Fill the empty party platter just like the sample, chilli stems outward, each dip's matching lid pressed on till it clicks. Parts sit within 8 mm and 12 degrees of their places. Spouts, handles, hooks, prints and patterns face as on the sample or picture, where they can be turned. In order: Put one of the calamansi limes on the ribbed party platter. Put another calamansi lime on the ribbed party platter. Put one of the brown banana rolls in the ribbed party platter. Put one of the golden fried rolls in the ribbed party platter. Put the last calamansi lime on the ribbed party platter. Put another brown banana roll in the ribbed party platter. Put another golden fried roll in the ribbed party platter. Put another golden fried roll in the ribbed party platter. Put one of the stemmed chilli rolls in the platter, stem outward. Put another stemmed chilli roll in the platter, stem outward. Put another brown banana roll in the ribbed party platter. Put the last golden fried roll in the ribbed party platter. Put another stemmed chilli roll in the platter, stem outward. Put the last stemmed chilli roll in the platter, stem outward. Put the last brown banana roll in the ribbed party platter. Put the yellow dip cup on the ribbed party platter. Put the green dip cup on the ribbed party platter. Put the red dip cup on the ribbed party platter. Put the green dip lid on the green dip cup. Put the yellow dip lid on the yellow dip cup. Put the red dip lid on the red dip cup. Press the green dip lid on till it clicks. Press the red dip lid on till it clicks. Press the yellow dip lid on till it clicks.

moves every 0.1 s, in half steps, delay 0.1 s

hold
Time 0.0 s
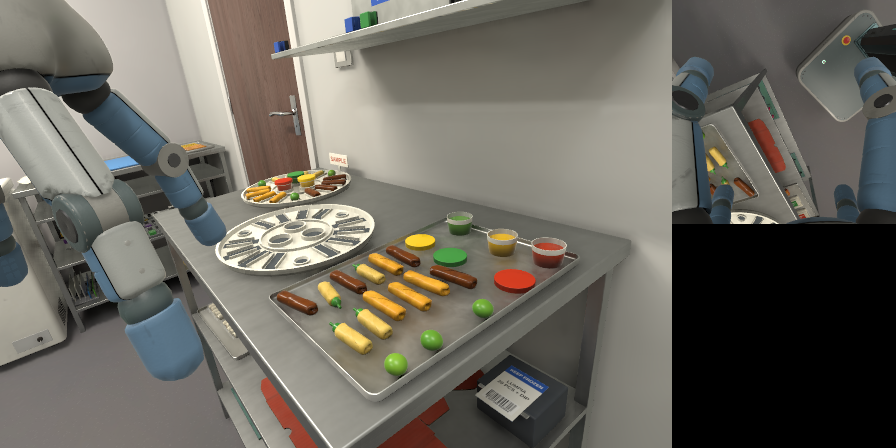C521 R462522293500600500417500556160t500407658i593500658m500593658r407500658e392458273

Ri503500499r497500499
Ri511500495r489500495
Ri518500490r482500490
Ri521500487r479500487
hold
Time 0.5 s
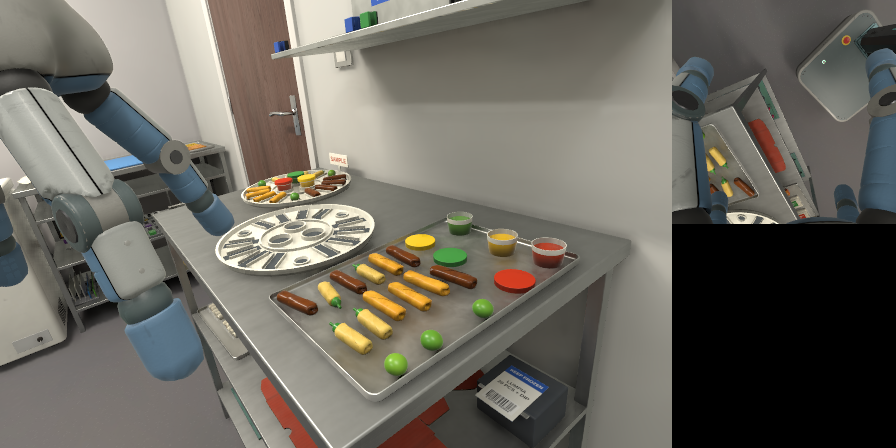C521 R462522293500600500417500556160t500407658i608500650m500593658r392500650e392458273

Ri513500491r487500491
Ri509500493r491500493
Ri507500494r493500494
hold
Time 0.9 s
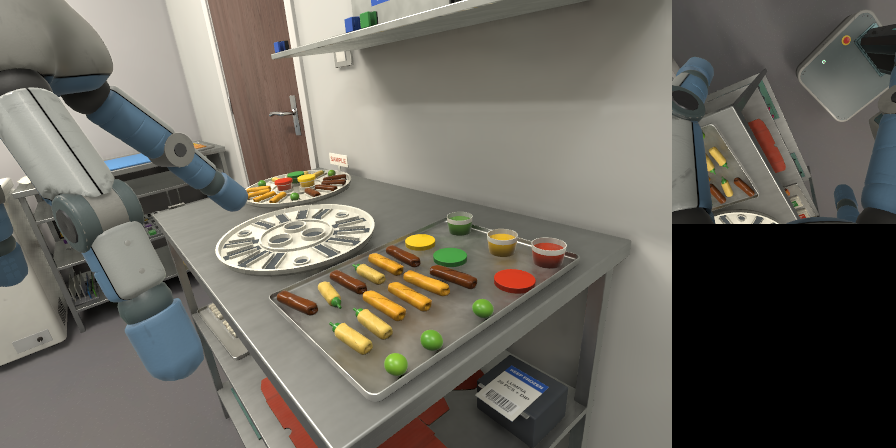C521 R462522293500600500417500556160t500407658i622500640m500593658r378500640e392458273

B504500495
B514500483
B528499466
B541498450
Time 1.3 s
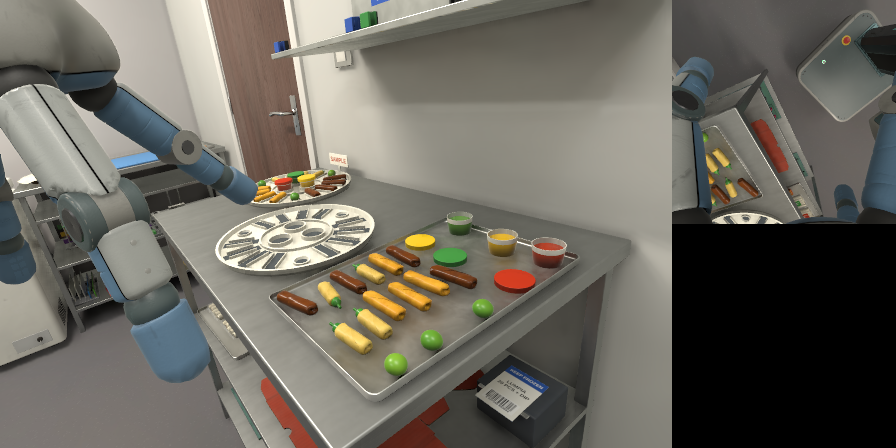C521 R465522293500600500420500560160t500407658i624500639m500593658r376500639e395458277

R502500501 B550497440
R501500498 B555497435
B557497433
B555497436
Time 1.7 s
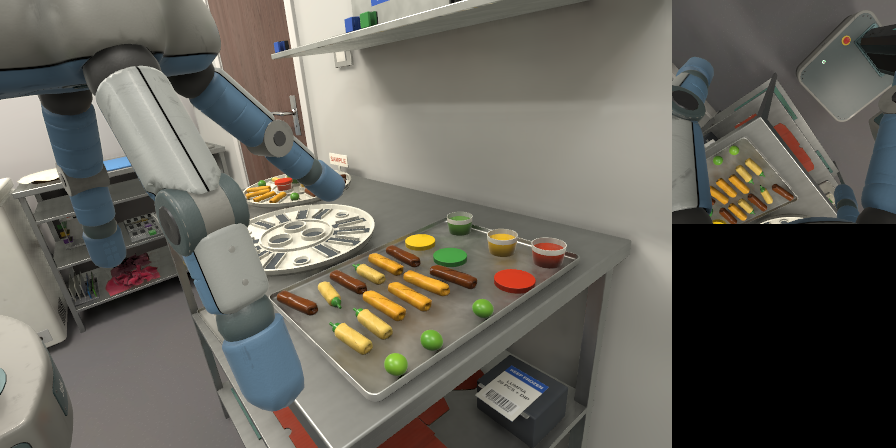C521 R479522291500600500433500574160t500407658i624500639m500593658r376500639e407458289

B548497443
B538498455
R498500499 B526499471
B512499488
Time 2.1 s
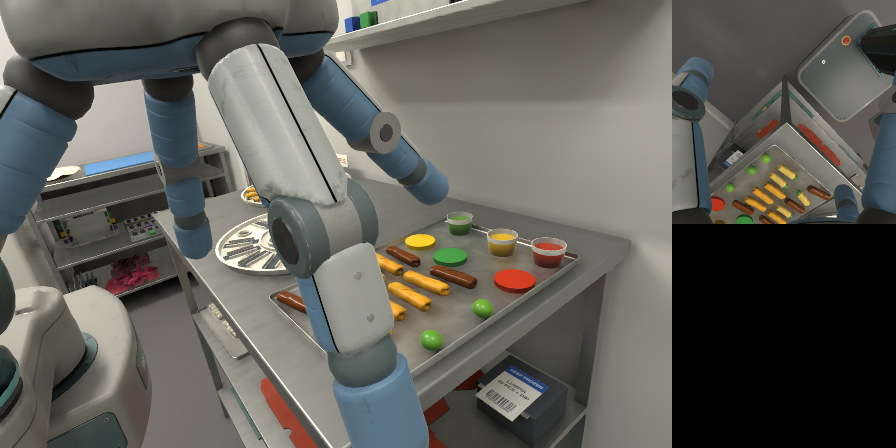C521 R489522288500600500444500583160t500407658i624500639m500593658r376500639e417458296

R499500502
hold
hold
R502500501
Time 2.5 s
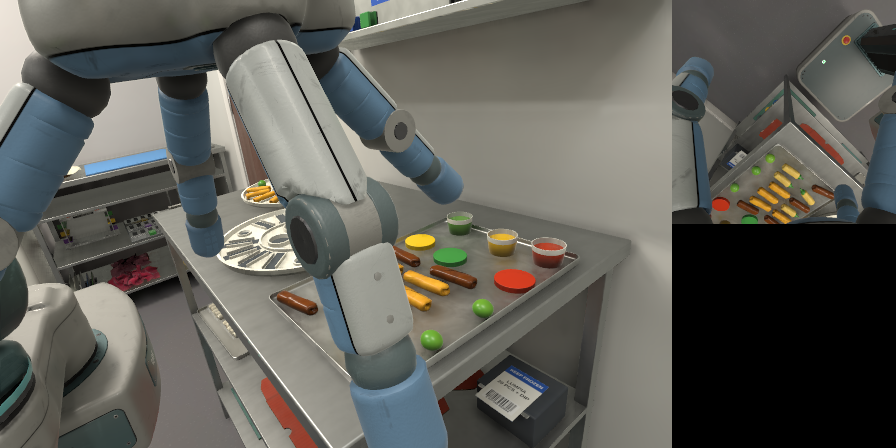C521 R489522288500600500445500583160t500407658i624500639m500593658r376500639e417458296

hold
hold
hold
R500502500 B500500500
R500514500e500514500
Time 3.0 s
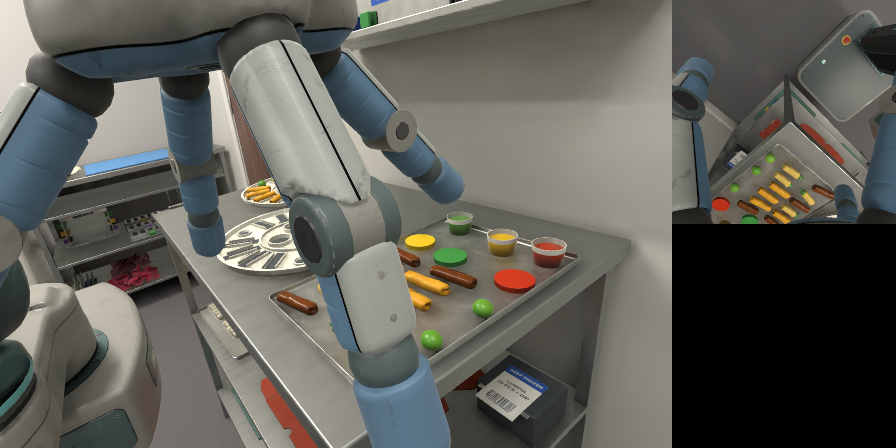C521 R489522288500600500445500583160t500407658i624500639m500593658r376500639e417458296

R500532500e500532500
R500546500e500544500
R500552500e500544500
R500550500e500542500
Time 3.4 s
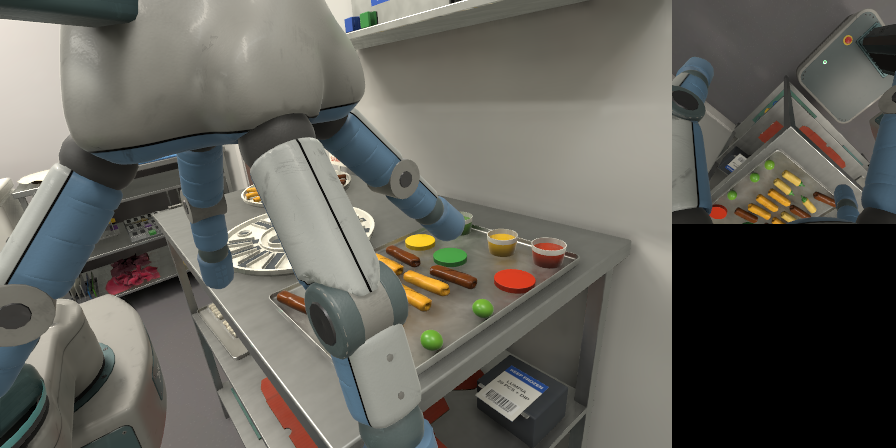C521 R489530288500600500445500583160t500407658i624500639m500593658r376500639e417463296

R500542500e500542500
R500536500e500542500
R500528500e500542500
hold
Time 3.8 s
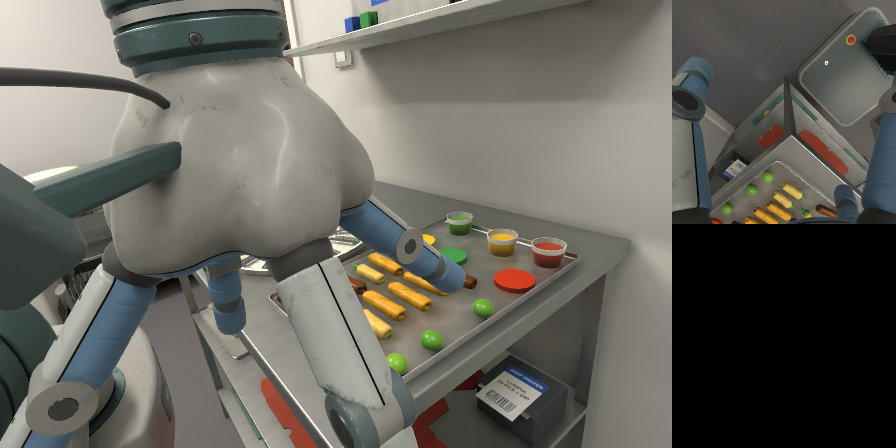C521 R489539288500600500445500583160t500407658i624500639m500593658r376500639e417475296

hold
hold
hold
hold
R506490509500506500500t500507500m500493500
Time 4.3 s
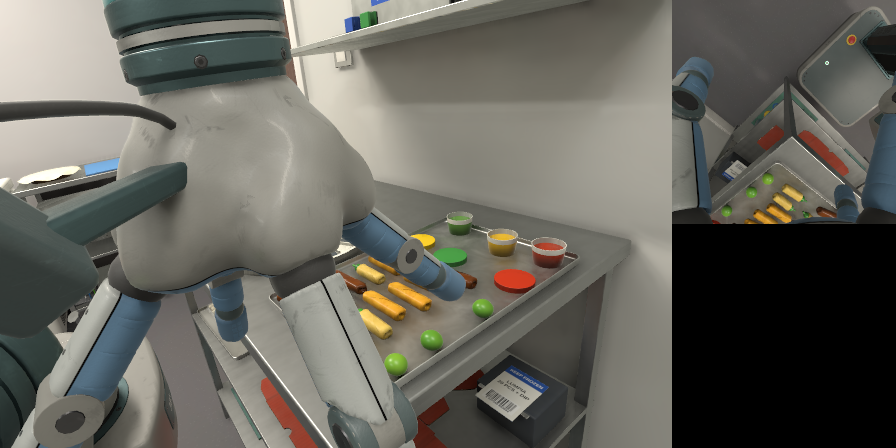C521 R489539288500600500445500583160t500407658i624500639m500593658r376500639e417475296

R516480523500514500500t500512500m500488500
R535482548500532500500t500511500
R552490569500548500500t500511499m500489499
R563496581500558500500t500511500m500489500
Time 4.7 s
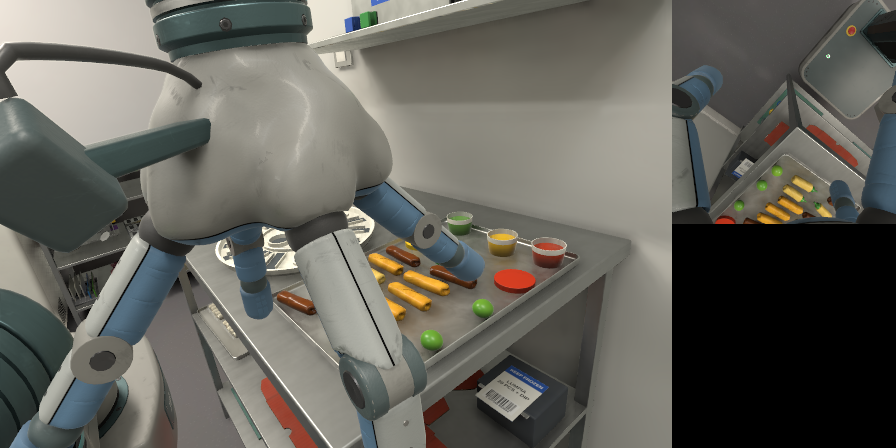C521 R494536295500600500460500591145t500419658i624500639m500582658r376500639e424475298

R566500585500560500500t500511500m500489500
R566500588500560500500t500512500m500488500
R566500588500560500500t500511500m500489500
R566500588501560498500t500511500m500489500
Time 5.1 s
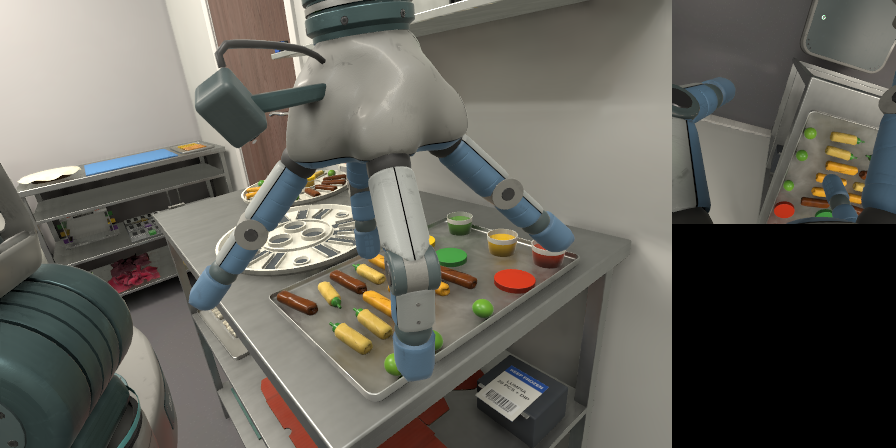C521 R506536311500600500497500600121t500431658i624500639m500571658r376500639e435474303

R566500585501560498500t500512500m500489500
R566500585501560498500t500512500m500489500
R566504588500562500500t500512500m500489500
R566510588500562500500t500512500m500488500
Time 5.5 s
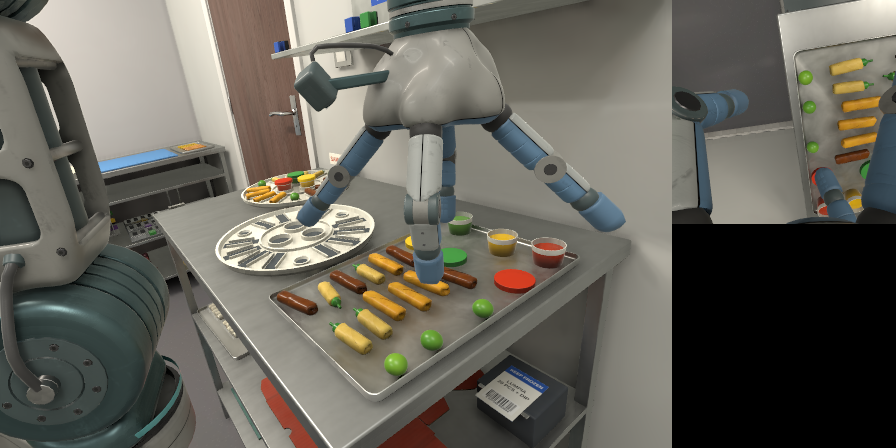C521 R522536332500600500546500589090t500447658i624500639m500556658r376500639e455475317

R564520584501560498500t500512500m500488500
R558548575499552497500t500512500m500487500e560514543
R548578561499544497500t500513500m500487500e553516536
R529602539501528498500t500513500m500487500
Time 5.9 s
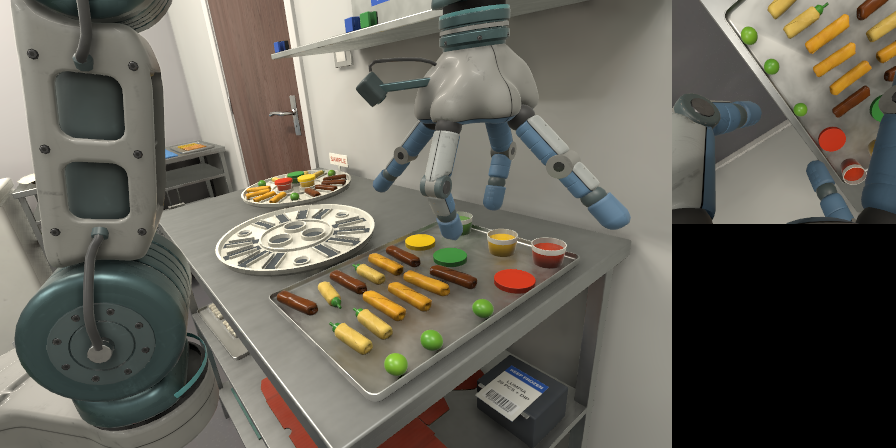C521 R535543349499600499577501563061t500462658i624500639m500543658r376500639e469478327

R512608518501514498500t500506500m500487500
R503590502t500506500m500492500
R501562498m500494500
R498532499t500505499m500495498
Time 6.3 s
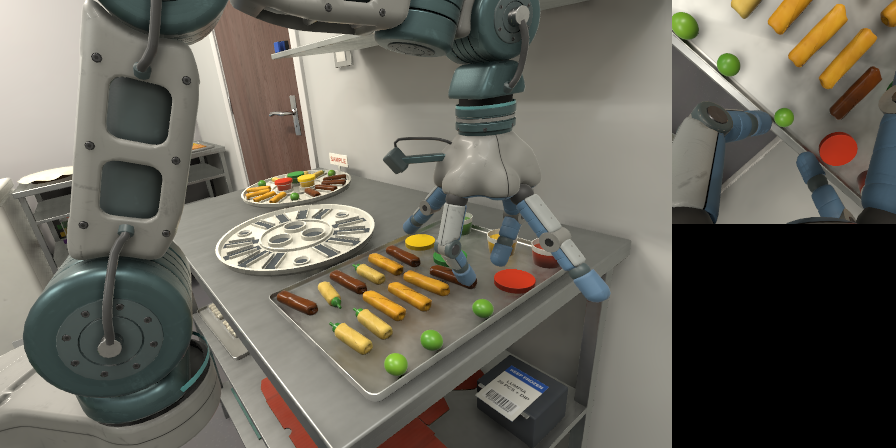C521 R538563353499600499584501555038t500472658i624500639m500530658r376500639e473480329

Rt500509496i498500502m500486494r502500502
Rt500499500i500500499m500498500r500500499
Rt500497501
R499502497
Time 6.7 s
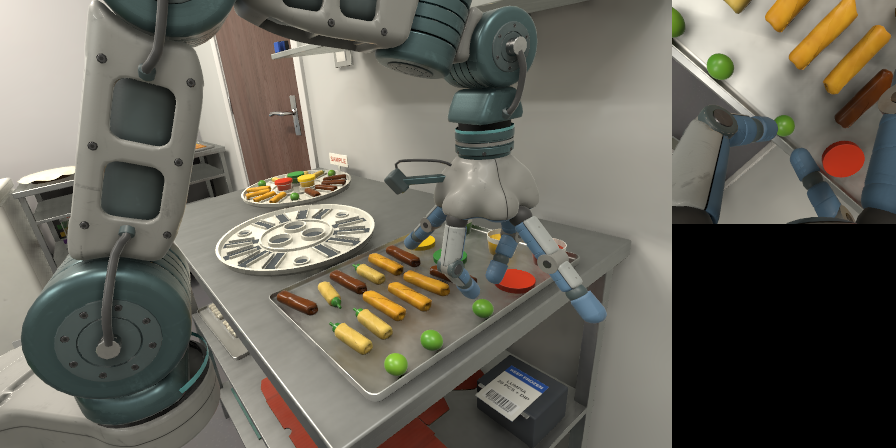C521 R538566353500600500583500555026t500477656i623500639m500522655r377500639e473480329

R500512500502500501500
R500520500503500502500
R500524500503500502500
R500524500503500502500
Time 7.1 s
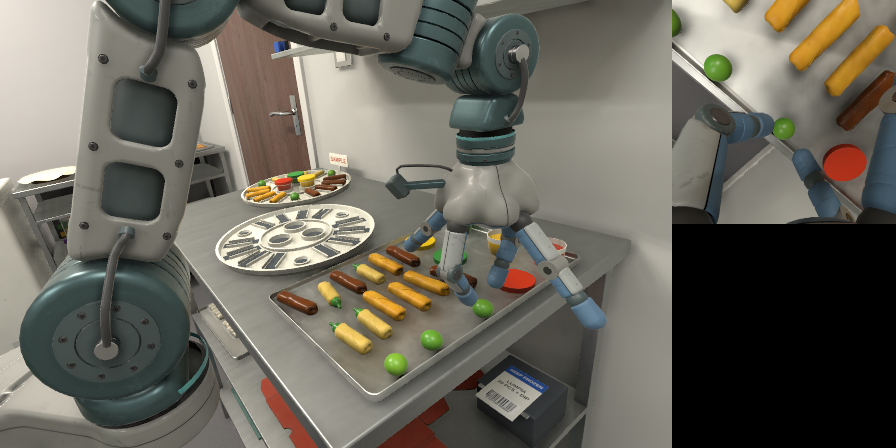C521 R538569353499600501583500555032t500474657i624500638m500525658r376500638e475480329

R500522500503500502500
R500518500
R501514498503500499500
R500512500
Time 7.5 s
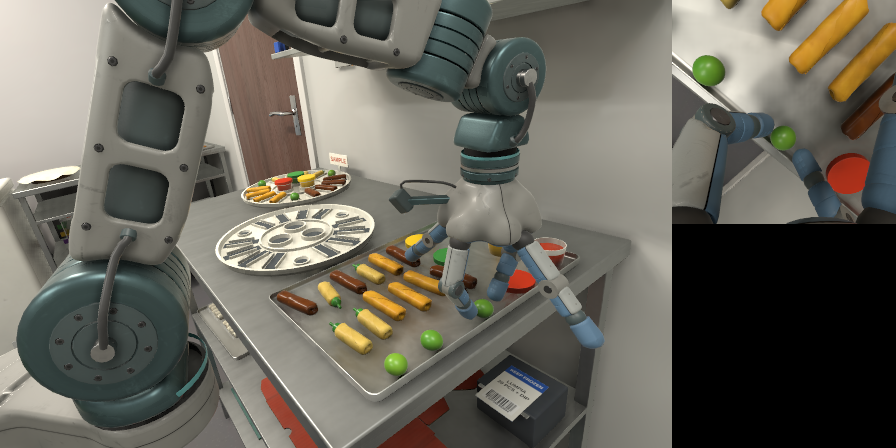C521 R538573353498600503583500555032t500474657i624500638m500525658r376500638e476481328

R500508500502500501500
hold
hold
hold
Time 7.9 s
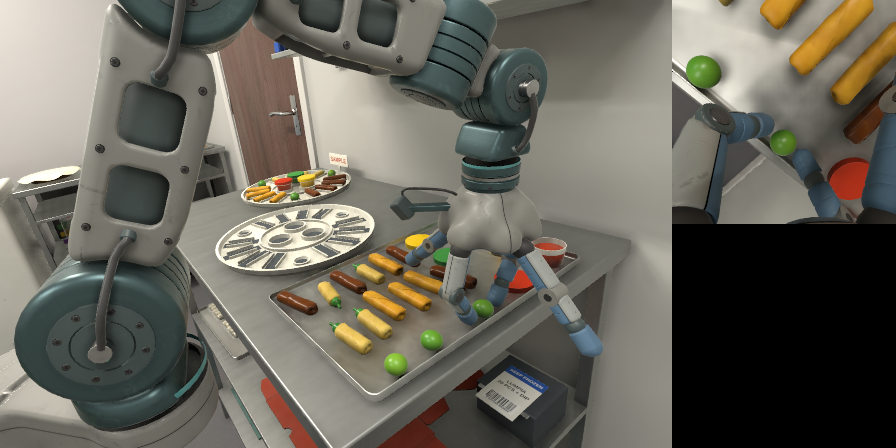C521 R538574353497600504583500555032t500474657i624500638m500525658r376500638e477481328

hold
R500502500
hold
R500504500
R500504500
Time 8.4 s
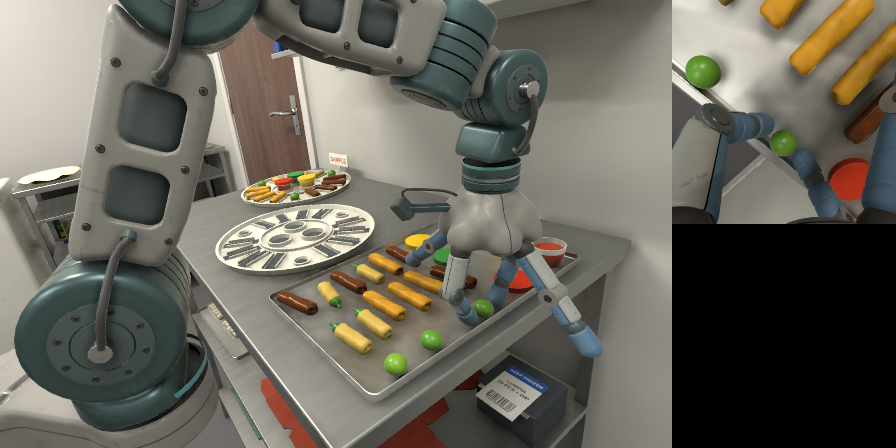C521 R538575353497600504583500555032t500474657i624500638m500525658r376500638e477481328

R500504500
R500500500
Rm500501500
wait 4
R500496500t500505500m500495500
R500492500498500499500
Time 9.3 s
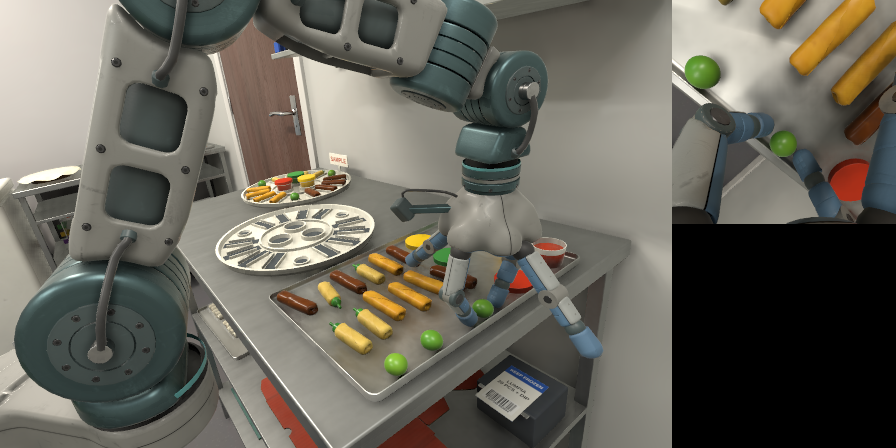C521 R538575353497600504583500555033t500474657i624500638m500526657r376500638e477481328

Rt500505500m500495500
Rt500505500m500495500
Rt500505500m500495500
Rt500502499m500497499
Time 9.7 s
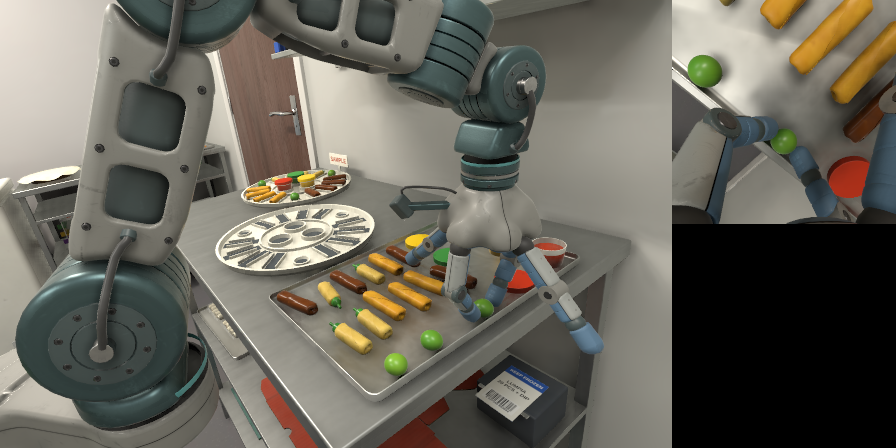C521 R538574353498600503583500555022t500480658i624500638m500521658r376500638e476481329

Rt500502498i498500502m500496497r502500502
Ri496500503r504500503
Ri496500504r504500504
Ri496500503r504500503
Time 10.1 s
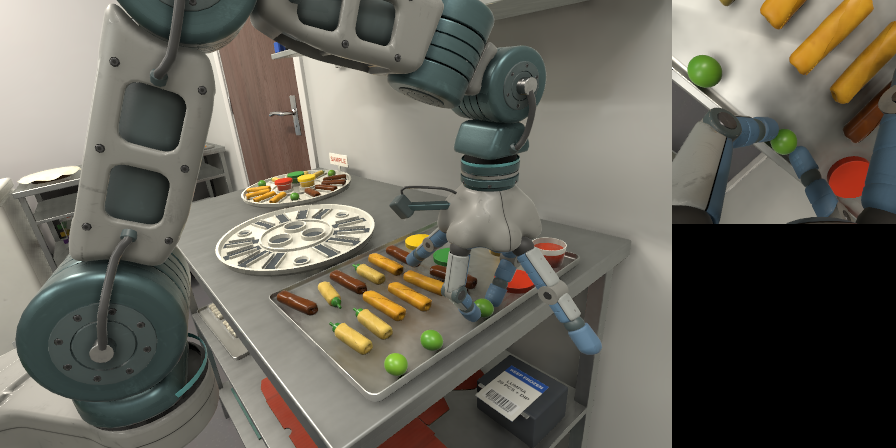C521 R538574353498600503583500555022t500480657i621500641m500521657r379500641e477481329

Ri494500504m500496499r506500504
R500496500i496500503r504500503
R498478503i496500503r504500503
R487460513500498500500
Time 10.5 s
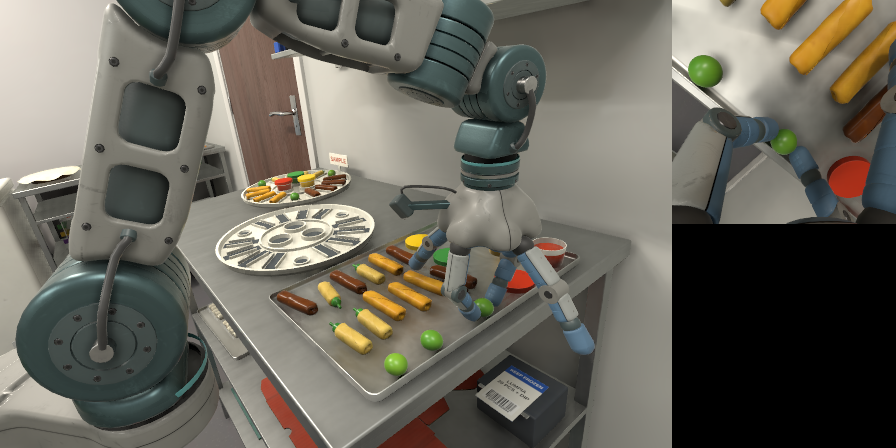C521 R538572353498600503583500555022t500480657i616500645m500521657r384500645e476481329

R460456538
R434464566500498500500
R415480583498498499500
R409492588
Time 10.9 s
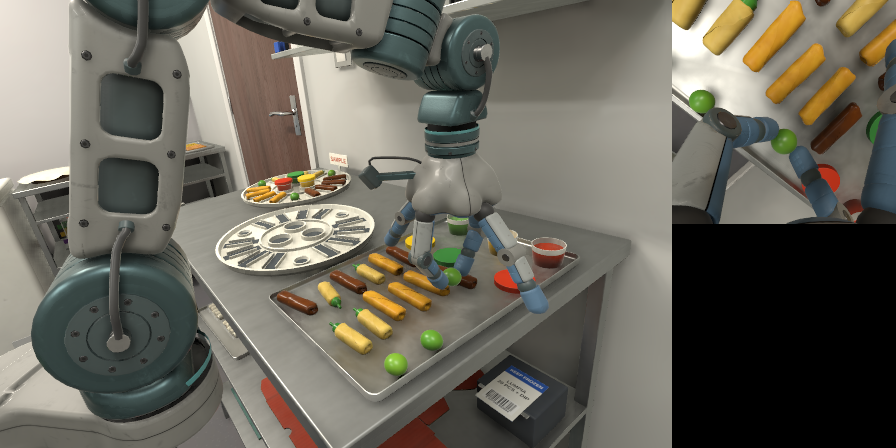C521 R528565363499600503583499556022t500480657i614500646m500521658r386500646e469478330

R408498590499496502500
R408500590
R408502590500496500500
R407500587
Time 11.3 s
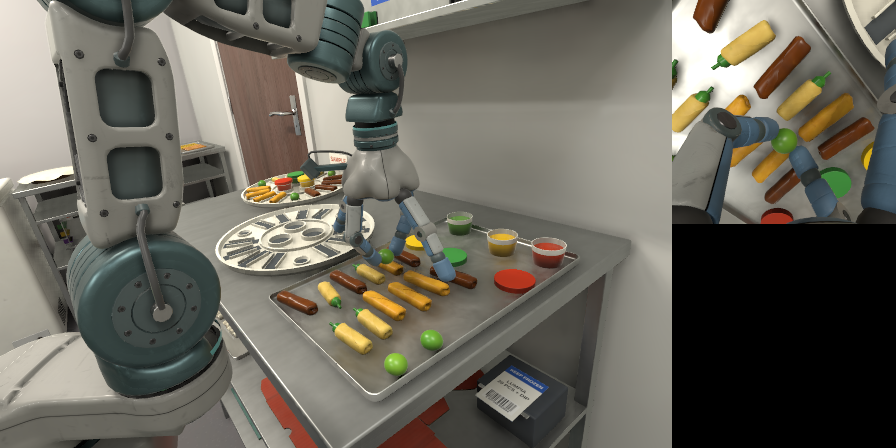C521 R508565382499600502581500558022t500480657i614500646m500521657r386500646e459475335

R407500587499496502500
R409500588
R408502590500498500500e490500539
R408502590500498500500e491502542
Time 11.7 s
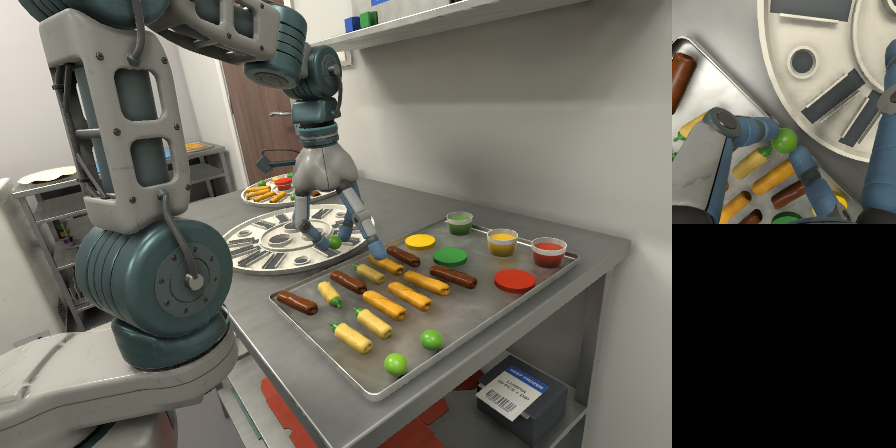C521 R486565403499600501580500560022t500480657i614500646m500521657r386500646e453475343

R409500588500496500500
R408500590500496500500
R408500590500496500500
R409500588
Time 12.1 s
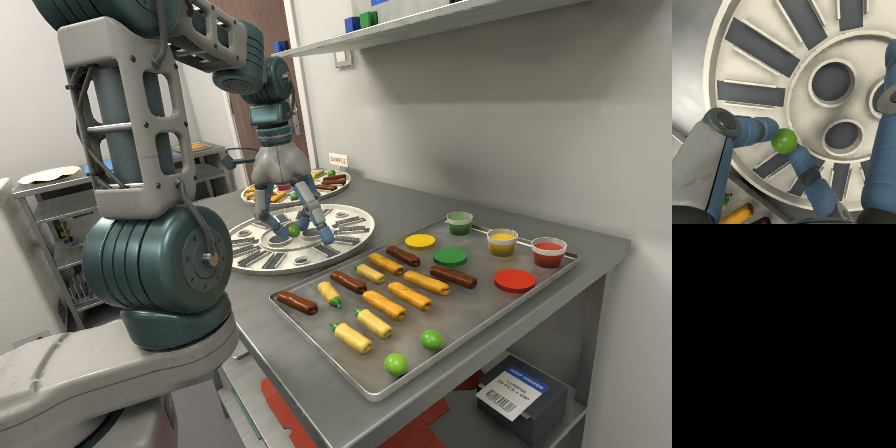C521 R469565419500600500579500561022t500480657i614500646m500521657r386500646e451475352

R409500588500498500500
R409502588500496500500
R410504587500496500500
R417508579
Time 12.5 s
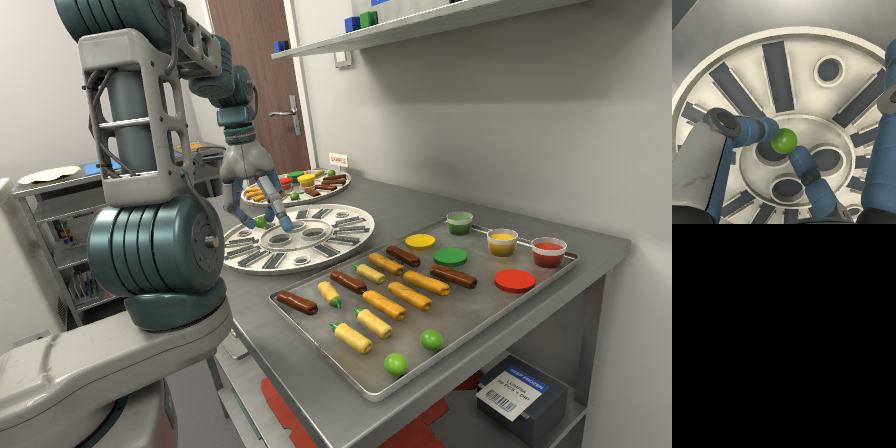C521 R450565438500600500578500563022t500480657i614500646m500521657r386500646e446477368

R438516560500498500500
R460524538
R483516518
R495506504
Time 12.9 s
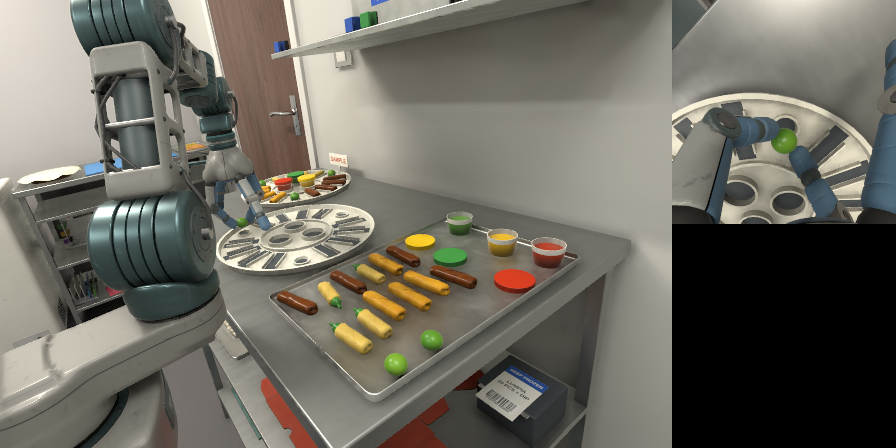C521 R438569450501600499577500564022t500480657i614500646m500521657r386500646e439480383

R501500498
hold
hold
hold
R503510499
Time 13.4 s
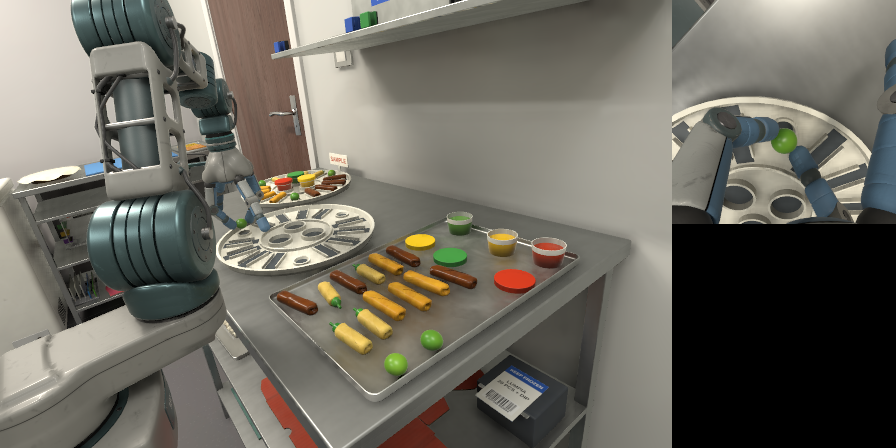C521 R438569450500600499577500564022t500480657i614500646m500521657r386500646e440479382

R504518498502500501500
R502518497
R501512498
hold
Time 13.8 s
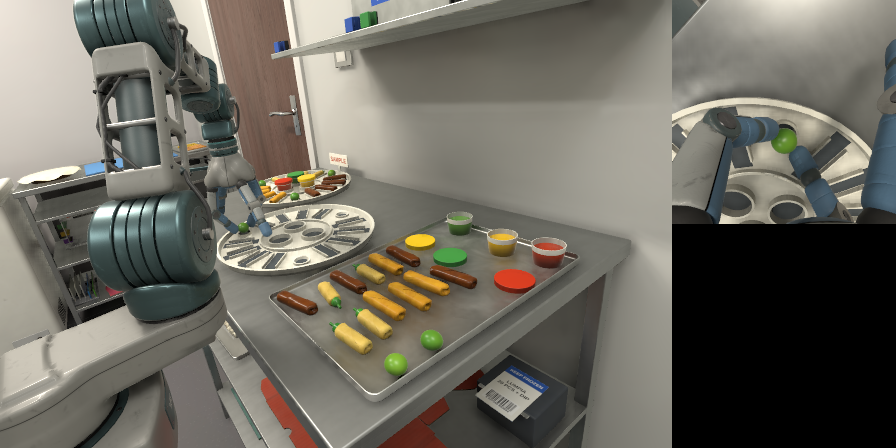C521 R438572449500600500577500564022t500480657i614500646m500521657r386500646e440480383

hold
hold
Rt500501500m500498499
Rt500500499m500499500
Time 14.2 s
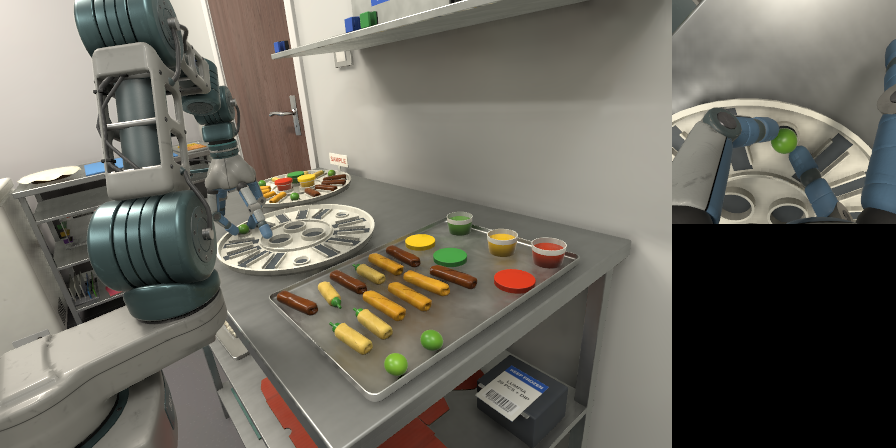C521 R438573450500600500577500564021t500480657i614500646m500520657r386500646e440480383

R500498500t500498500m500502500
R501494498t500496500m500504500
R504478493t500497500
R510464482t500498500i503500498r497500498
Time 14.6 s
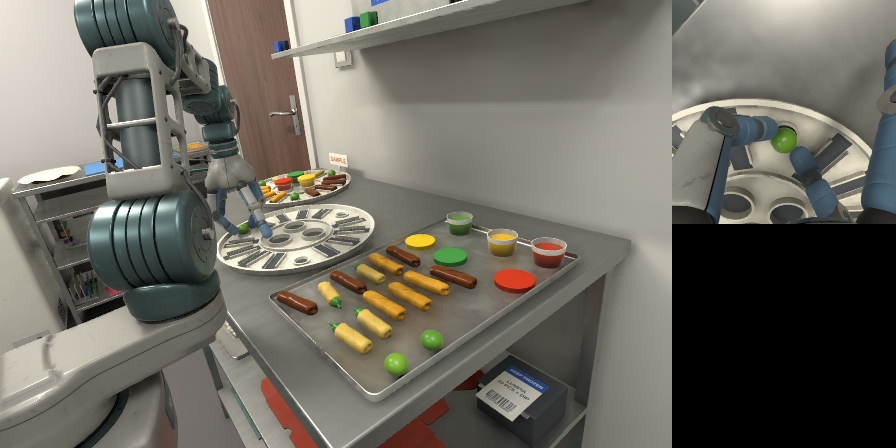C521 R438572449500600500577500564027t500477657i614500646m500523658r386500646e440479382

R527464453i506500495r494500495
R544472424500502500500i507500494r493500494
R555484407i506500495r494500495
R558494404500502500500t500499501i505500496r495500496
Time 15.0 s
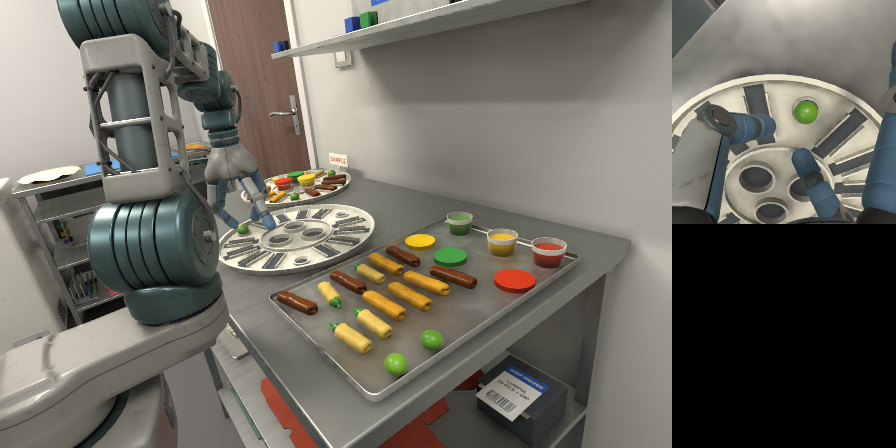C521 R445565438500600501578500563029t500476657i620500641m500524658r380500641e444476367

R558498404498502499500
R558500404
R555500404497504501500
R555500404e513498417
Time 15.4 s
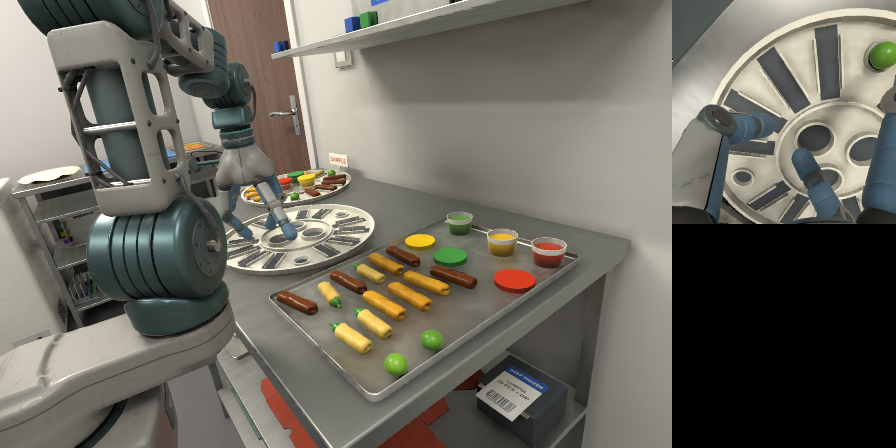C521 R457565417500600501578499562030t500475658i624500638m500524658r376500638e447474348

R558500404
R558500404500502500500
R557500405500504500500
R557500405
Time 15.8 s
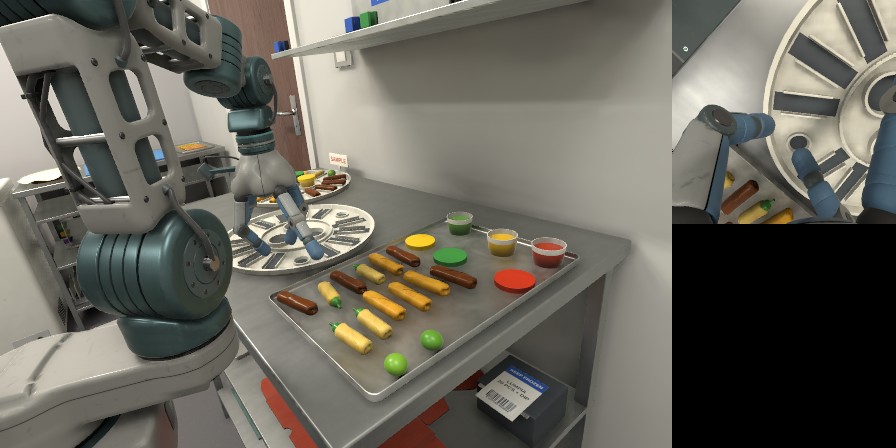C521 R468565399500600501579500561030t500475658i624500638m500524658r376500638e448474334

R557500405498502499500
R557500405498504499500
R555500404
R556500403
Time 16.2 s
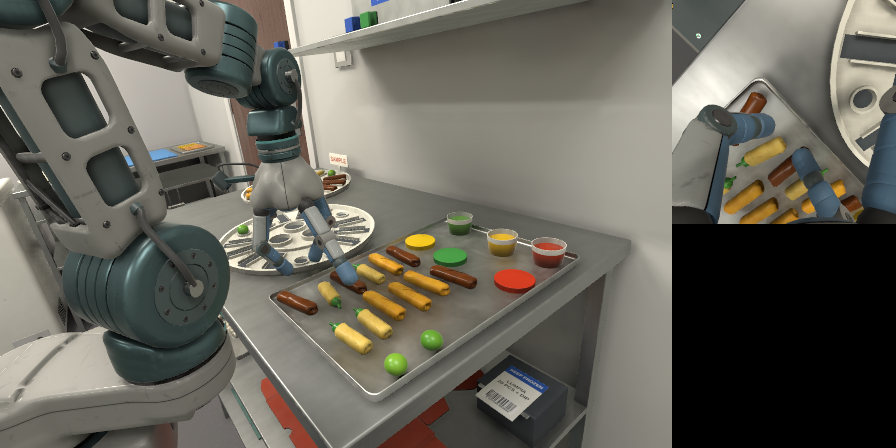C521 R481565377500600501581499559030t500475658i624500638m500524658r376500638e443475318

R557500405497502501500
R557500405497504501500
R557500405498504499500
R557500405
